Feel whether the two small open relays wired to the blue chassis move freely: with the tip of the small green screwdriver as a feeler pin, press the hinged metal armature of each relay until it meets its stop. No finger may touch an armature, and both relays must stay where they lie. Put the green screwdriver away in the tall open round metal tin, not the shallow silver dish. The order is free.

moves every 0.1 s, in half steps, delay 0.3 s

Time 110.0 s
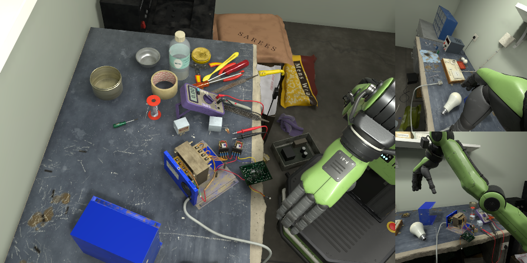C557 R562656314500600500424500435096t515488623i521606624m504606625r487607622e604662373

hold
Rt507504501i500503499m500501500
Rt537527501i501509496m500509499r500504499
Rt557557487i503525486m500522495r499513495
Rt548581466i505530479m500538483r497528485
Rt508585454i504527478m500534480r496530480
Rt485558465i503515485m501520484r496520485
Rt480529483i501505495m501508492r498509492
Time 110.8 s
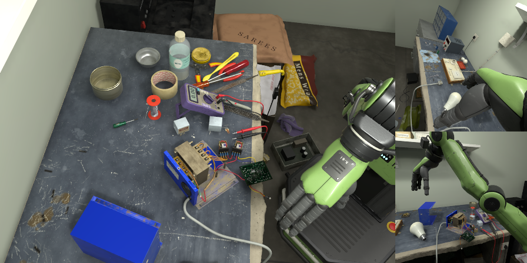C557 R562656314500600500424500435080t566528618i523622616m504624622r487616618e604662373

Rt489509496i499499501m500501499
Rt495494506i493476518m499479515r500489509
Rt492479512i491442526m499425519r503445521
Rt483465510i493423518m501400483r506408496
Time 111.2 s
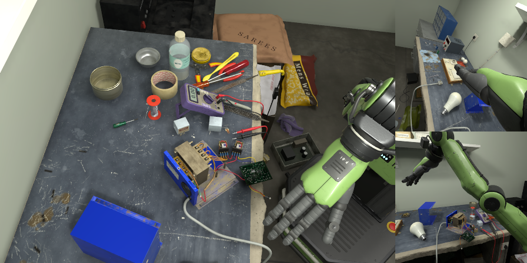C557 R562656314500600500424500435030t561601576i526639602m505652603r483643600e604662373

Rt472457499i498442504m503424454r507417456
Rt474464493i500472497m502470456r504458449
Rt483478495i500494499
Ri500496499m500499494
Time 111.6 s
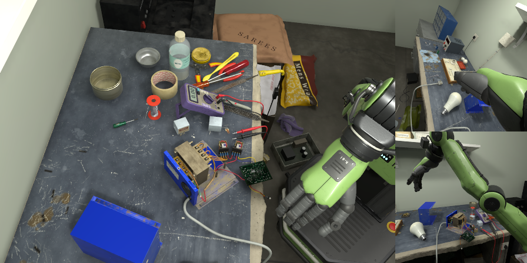C557 R562656314500600500424500435000t545575588i516568629m505557607r488562610e604662373

Rt497498498i500496499r500500497
R500496500t498498499i500496499
R500482500t498498499e500484500
R500466500e499468498
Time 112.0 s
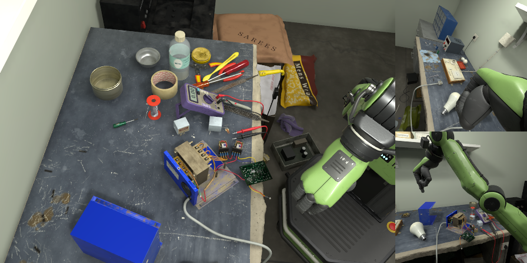C557 R562656314500600500424500435000t524546582i517551625m506544574r490540568e604662373

R499452498t499500499e505448504
R500444500e514438510
R502440499e510440508
R501448497e504450502
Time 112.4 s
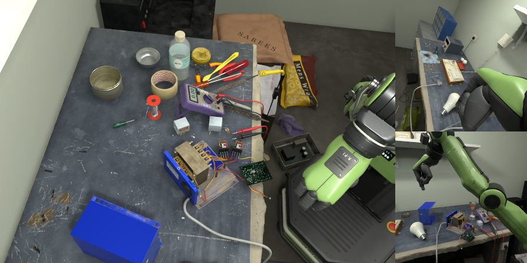C557 R562651314500600500424500435000t522544581i517548625m506543574r490540566e604655373

R498454497e500454500
R499454498e500454500
R500456500e495460496
R500468500e489478490
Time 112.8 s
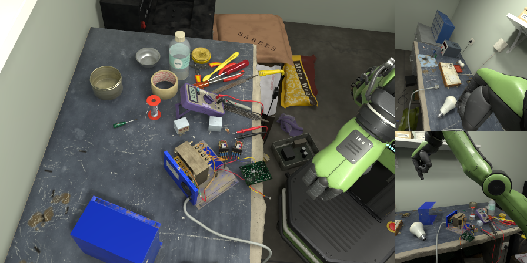C557 R562640314499600499423499436000t521544580i517548625m506543574r490540566e606644374

hold
hold
hold
hold
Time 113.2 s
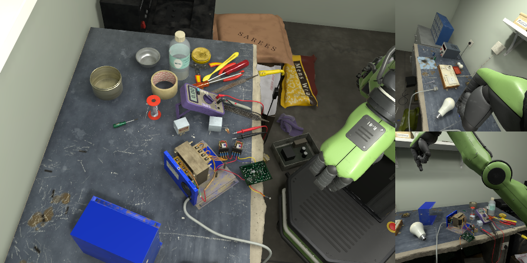C557 R562632314500600500424500435000t521544580i517548625m506543574r490540566e604638373

hold
R475514513500506493500
R449530527500512486500
R425546542502518480500
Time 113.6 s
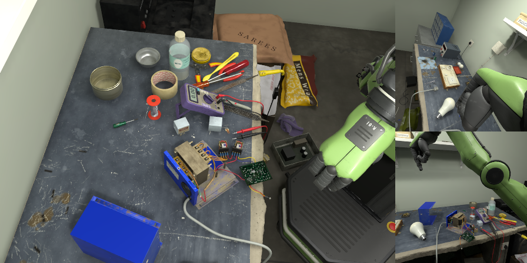C557 R562633314500600500424500435000t521544580i517548625m506543574r490540566e604639373

R415554553502522477500
R411560561501526476500
R407564566500528477500
R406566568500528477500
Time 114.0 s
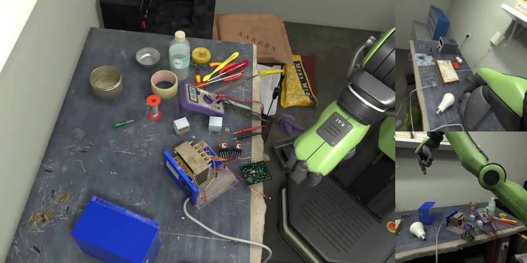C557 R549641322513599500417511445000t521544580i517548625m506543574r490540566e595642376

R410566571499528479500
R414566573497528480500
R415568572497528483500
R416570574496530486500
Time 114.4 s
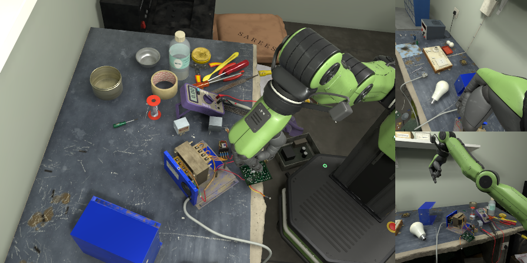C557 R532653334528596496411524461000t521544580i517548625m506543574r490540566e582648384

R419570574496530490500
R420572576497530492500
R424572578496530493500
R428570581497530495500
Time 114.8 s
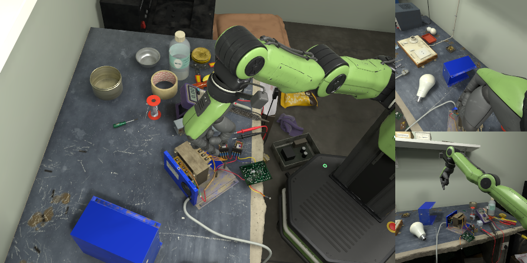C557 R513669351537592485408534481000t521544580i517548625m506543574r490540566e572656393

R428570581496532498500
R429574582498532501500
R432574583499530503500
R434574584500530504500
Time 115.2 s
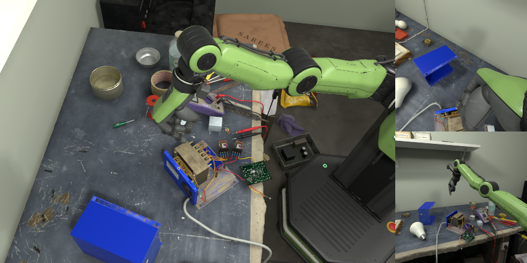C557 R499682366537590476408538499000t521544580i517548625m506543574r490540566e564665402

R437572584499530506500
R438572586501530509500
R441572587502530511500
R442572588503530512500
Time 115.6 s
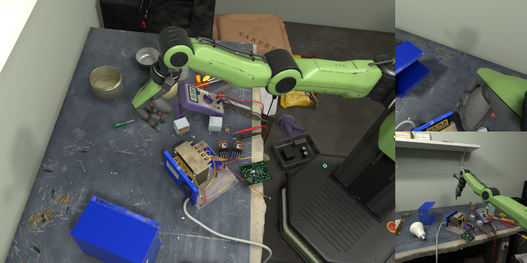C557 R482700385528590466409536521000t521544580i517548625m506543574r490540566e558675411

R446570588504528514500
R452566585507526515500
R456564580507524515500
R463554568507520515500
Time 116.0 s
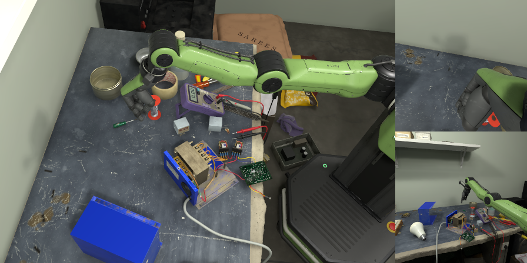C557 R470715403513592463413529541000t521544580i517548625m506543574r490540566e556686419

R470546557506516513500
R475538546505512511500
R483530537504510510500
R490516522
